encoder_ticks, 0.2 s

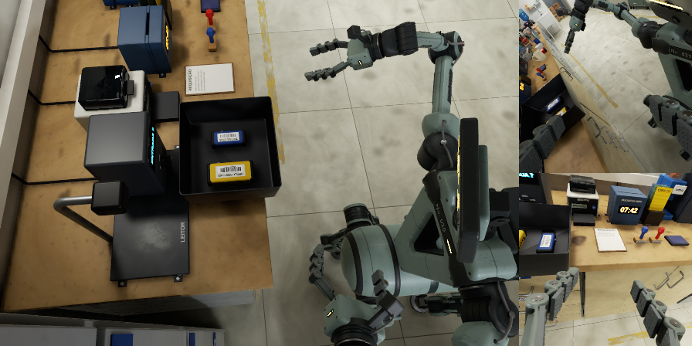R joints 80 110 -29 129 -90 82 42, 407 -465 160, 81 -23 -54, -29 -95 -4, 79. L joints 103 44 -50 86 -37 95 -51, 435 89 251, -22 -81 -54, -87 41 -27, 116. Torso joints 193. Camera 621 199 960, -4 -40 -92, -100 9 1
2956,3296,1713,3511,1022,2980,2523,79,3224,2545,1474,3023,1631,3131,1465,116,193

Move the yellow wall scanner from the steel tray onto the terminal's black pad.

2868,3171,1783,3503,955,3045,2565,79,3224,2544,1474,3022,1632,3131,1464,116,193
